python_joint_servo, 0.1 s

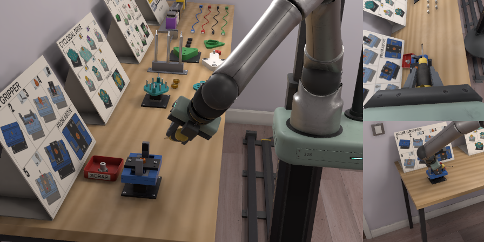R joints 13 33 -26 102 -31 63 -15, 359 -377 168, -52 -43 -74, -7 88 -46, 33. Torso joints 492. Camera 1626 -270 765, -91 -7 -40, -10 99 4
arm.servo_j([0.235, 0.583, -0.449, 1.772, -0.534, 1.098, -0.260])
arm.gripper.move(0.033)
torso.move(0.492)

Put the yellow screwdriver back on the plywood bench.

arm.servo_j([0.251, 0.725, -0.392, 1.731, -0.542, 1.212, -0.417])
arm.gripper.move(0.023)
